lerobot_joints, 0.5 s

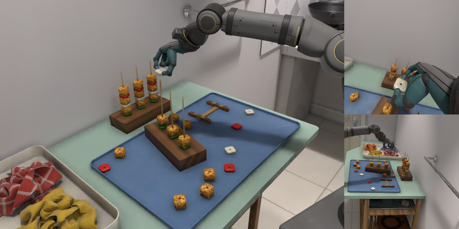R joints 14 37 59 63 -35 50 46, 597 253 222, 0 47 -88, 100 1 1, 14, tips 15 20 91, 15 56 92, 5 38 52. Torso joints 384. Base. Camera -141 634 578, 75 -42 -51, -51 -86 -5
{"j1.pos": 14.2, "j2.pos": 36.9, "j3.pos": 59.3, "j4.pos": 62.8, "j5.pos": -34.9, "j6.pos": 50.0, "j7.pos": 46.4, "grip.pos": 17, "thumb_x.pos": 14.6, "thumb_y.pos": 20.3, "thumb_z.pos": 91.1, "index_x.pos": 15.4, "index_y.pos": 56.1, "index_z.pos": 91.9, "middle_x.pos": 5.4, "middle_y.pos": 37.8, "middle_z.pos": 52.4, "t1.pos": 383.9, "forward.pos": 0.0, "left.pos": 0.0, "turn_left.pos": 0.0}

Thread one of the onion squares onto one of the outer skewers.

{"j1.pos": 15.6, "j2.pos": 37.1, "j3.pos": 60.9, "j4.pos": 66.8, "j5.pos": -37.4, "j6.pos": 47.5, "j7.pos": 49.1, "grip.pos": 0, "thumb_x.pos": 15.7, "thumb_y.pos": 32.3, "thumb_z.pos": 86.0, "index_x.pos": 16.9, "index_y.pos": 42.8, "index_z.pos": 85.7, "middle_x.pos": 5.4, "middle_y.pos": 37.8, "middle_z.pos": 52.3, "t1.pos": 383.1, "forward.pos": 0.1, "left.pos": -0.2, "turn_left.pos": 0.0}
